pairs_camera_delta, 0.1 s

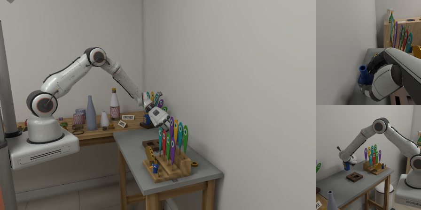R 111 154 1389, 64 70 32, 25 21 -95, 34, tips 21 39 176, 34 94 178, 9 94 178, -14 61 80, -31 59 72. Base. Camera 578, 0 -97 -23

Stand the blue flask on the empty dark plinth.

position x=-17 y=-3 z=-5 rotation rx=+0.0 ry=-8.8 rz=-2.0 grip=-15 thumb thumb_x=+4 thumb_y=+38 thumb_z=-13 index index_x=-3 index_y=-20 index_z=-6 middle middle_x=-1 middle_y=-19 middle_z=-7 ring ring_x=+0 ring_y=+0 ring_z=+0 little little_x=+0 little_y=+0 little_z=+0 | base forward=+0 left=+0 turn_left=+0.0
